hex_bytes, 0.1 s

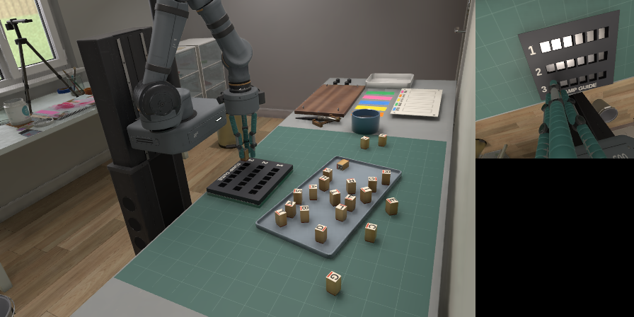R -24 477 1006, 0 100 0, -4 0 -100, 24. Base. Camera 546, -5 44 90, 99 11 0

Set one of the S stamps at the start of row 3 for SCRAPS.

8128108458028067C6E4B800800800
